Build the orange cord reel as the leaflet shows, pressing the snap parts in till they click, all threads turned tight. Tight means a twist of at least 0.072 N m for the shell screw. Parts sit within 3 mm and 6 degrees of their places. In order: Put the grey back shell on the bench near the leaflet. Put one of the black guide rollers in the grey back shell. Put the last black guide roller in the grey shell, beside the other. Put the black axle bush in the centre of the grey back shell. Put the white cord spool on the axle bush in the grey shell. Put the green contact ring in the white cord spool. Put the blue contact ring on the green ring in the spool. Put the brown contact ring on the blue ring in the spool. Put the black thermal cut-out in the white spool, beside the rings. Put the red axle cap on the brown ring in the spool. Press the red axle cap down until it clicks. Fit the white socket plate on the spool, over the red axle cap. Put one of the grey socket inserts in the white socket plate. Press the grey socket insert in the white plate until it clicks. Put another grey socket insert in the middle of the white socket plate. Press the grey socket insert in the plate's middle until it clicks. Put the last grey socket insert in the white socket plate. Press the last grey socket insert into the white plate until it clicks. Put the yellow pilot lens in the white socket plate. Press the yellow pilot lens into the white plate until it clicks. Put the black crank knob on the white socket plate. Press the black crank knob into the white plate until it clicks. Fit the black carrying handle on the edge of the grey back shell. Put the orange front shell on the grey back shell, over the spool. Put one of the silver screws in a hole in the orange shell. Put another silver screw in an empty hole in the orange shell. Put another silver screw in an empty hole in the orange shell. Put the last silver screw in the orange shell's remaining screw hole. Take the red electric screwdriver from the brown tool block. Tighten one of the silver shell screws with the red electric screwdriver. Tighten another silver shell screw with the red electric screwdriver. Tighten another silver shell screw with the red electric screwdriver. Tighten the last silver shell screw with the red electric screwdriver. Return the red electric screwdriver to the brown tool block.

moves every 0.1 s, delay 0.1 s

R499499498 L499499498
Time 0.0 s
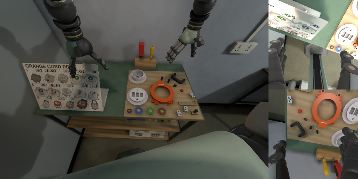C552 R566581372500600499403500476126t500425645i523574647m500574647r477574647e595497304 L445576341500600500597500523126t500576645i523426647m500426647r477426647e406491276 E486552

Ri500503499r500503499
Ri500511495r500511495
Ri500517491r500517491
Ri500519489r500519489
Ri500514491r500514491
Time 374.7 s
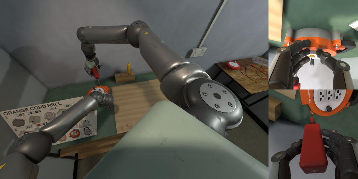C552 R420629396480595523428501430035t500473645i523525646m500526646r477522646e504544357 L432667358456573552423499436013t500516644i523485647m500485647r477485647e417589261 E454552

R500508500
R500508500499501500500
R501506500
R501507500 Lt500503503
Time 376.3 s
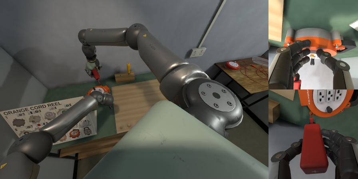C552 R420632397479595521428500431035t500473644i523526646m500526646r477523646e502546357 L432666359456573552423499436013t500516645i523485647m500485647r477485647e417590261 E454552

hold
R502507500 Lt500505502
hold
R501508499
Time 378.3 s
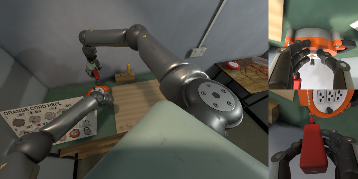C552 R420633396479596521428500431035t500473644i523525646m500526646r477522646e502547357 L432667359456573552423499436014t500517645i523485647m500485647r477485647e417590261 E454552

R501507499 Lt500505503
hold
hold
hold
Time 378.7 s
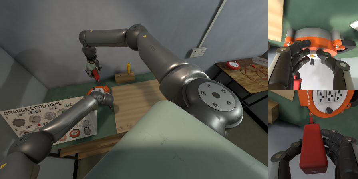C552 R420633397479595521428500431035t500473644i523525646m500526646r477523646e502547357 L432667359456573552423499436013t500517645i523485647m500485647r477485647e417590261 E454552

hold
R502507499
hold
R502508499
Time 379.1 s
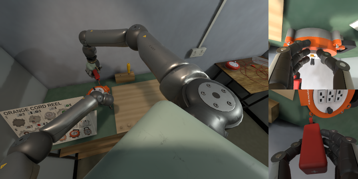C552 R420633397479595521429500429035t500473644i523524645m500526646r477521646e502547357 L432666359456573552423499436013t500517645i523485647m500485647r477485647e417589261 E454552

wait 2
R502507499499498500500 Lt500505502
R502506499499494500500
R502505499499493499500
R502504499500493499500
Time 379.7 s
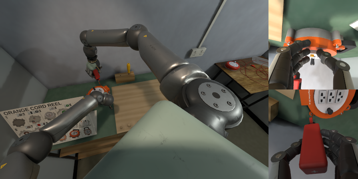C552 R420633397477595520433499426035t500473644i523525646m500526646r477521646e503547357 L432666359456573552423499436013t500517645i523485647m500485647r477485647e417590261 E454552

R501501499500496500500
R501497499
R498491498
R495484496
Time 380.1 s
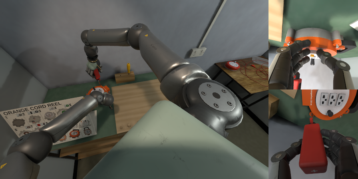C552 R420633396477596518438500421035t500473644i523525646m500526646r477521646e504546357 L432666358456573552423499436014t500517645i523485647m500485647r477485647e417589261 E454552

R488481488 Lt500504502
R480484480
R472488474499501499500
R467491471
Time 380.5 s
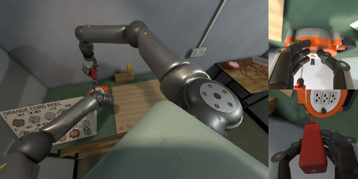C552 R415627391477596518438499422035t500473644i523525646m500526646r477521646e501543356 L432666358456573552423499436014t500517645i523485647m500485647r477485647e417589261 E454552

R466494469500502500500 Lt500503502
R468497471
R475502476500501500500
R482508481 Lt500504502
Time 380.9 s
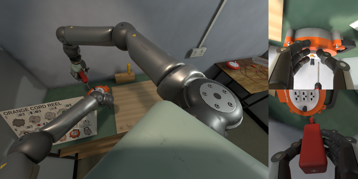C552 R401624379477596518436499423035t500473644i523525646m500526646r477521646e488543349 L433666358456573552423499436013t500516645i523485647m500485647r477485647e417589261 E454552

R490512490
R497512497500501500500
R501507500
hold
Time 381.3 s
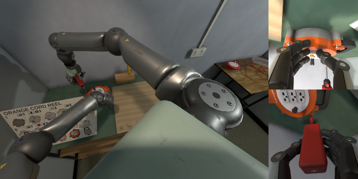C552 R396629374478596518435499424035t500473644i523525646m500526646r477521646e483546345 L433666358456573552423499436013t500516645i523485647m500485647r477485647e417589261 E454552

hold
hold
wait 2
R500500501
Lt500505502
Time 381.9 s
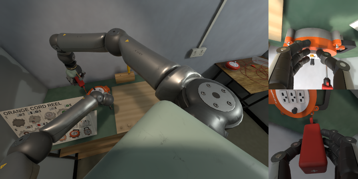C552 R396629374478596518435499424035t500473644i523525646m500526646r477521646e483546345 L433666358456573552423499436013t500516645i523485647m500485647r477485647e417589261 E454552

R500500500
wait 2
Rt500531488m500480493r500486495
R501502498499501499500
R501505498
